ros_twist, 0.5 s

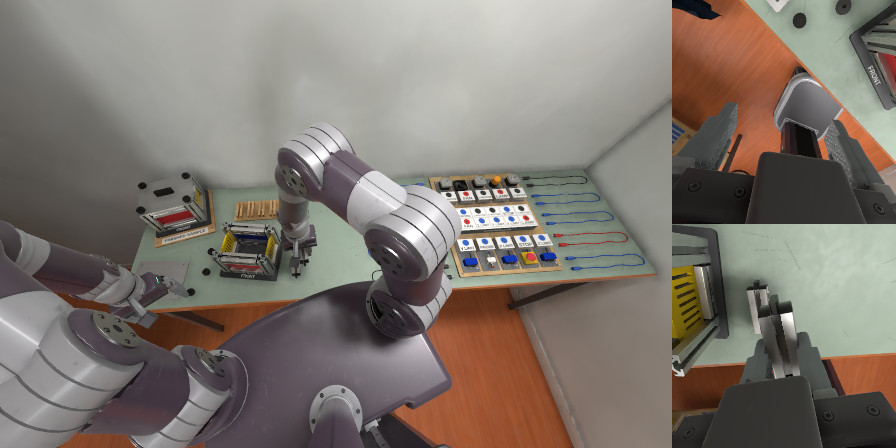R 345 -58 136, 0 0 -100, -22 -98 0, 29. L 310 322 216, 1 1 -100, 25 -97 0, 94. Base. Camera 3 -25 888, 46 -20 -87, -39 -92 0

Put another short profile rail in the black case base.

right_twist: {linear: {x: 0.107, y: 0.142, z: 0.091}, angular: {x: -0.01, y: 0.00, z: -0.37}}
right_gripper: {position: 0.020}
left_twist: {linear: {x: 0.000, y: 0.000, z: 0.000}, angular: {x: 0.00, y: 0.00, z: 0.00}}
left_gripper: {position: 0.094}
cmd_vel: {linear: {x: 0.000, y: 0.000}, angular: {z: 0.000}}
